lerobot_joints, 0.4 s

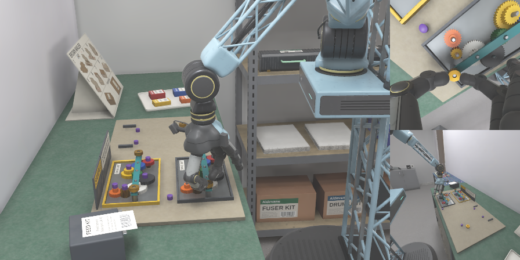R joints -80 47 -44 111 43 45 133, 470 427 59, -4 -8 -100, -52 -85 9, 18, tips 0 -22 158, 30 105 171, 0 19 161, -30 106 171. Torso joints 522. Base. Camera 407 1512 639, 8 -92 -37, -100 -7 -3
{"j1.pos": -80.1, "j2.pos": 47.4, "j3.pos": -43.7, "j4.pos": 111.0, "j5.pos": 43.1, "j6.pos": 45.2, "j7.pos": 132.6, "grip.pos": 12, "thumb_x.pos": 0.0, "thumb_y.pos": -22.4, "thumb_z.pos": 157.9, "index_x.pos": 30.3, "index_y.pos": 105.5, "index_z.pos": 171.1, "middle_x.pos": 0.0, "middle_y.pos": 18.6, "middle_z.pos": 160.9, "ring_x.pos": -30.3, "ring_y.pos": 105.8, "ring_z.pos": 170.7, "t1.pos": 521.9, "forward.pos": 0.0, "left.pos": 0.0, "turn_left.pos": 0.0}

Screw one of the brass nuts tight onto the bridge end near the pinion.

{"j1.pos": -79.9, "j2.pos": 47.3, "j3.pos": -43.3, "j4.pos": 111.0, "j5.pos": 42.7, "j6.pos": 45.1, "j7.pos": 131.4, "grip.pos": 12, "thumb_x.pos": 0.0, "thumb_y.pos": -23.4, "thumb_z.pos": 157.9, "index_x.pos": 30.3, "index_y.pos": 105.4, "index_z.pos": 171.2, "middle_x.pos": 0.0, "middle_y.pos": 19.6, "middle_z.pos": 160.9, "ring_x.pos": -30.3, "ring_y.pos": 106.1, "ring_z.pos": 170.1, "t1.pos": 521.9, "forward.pos": 0.1, "left.pos": 0.0, "turn_left.pos": 0.0}
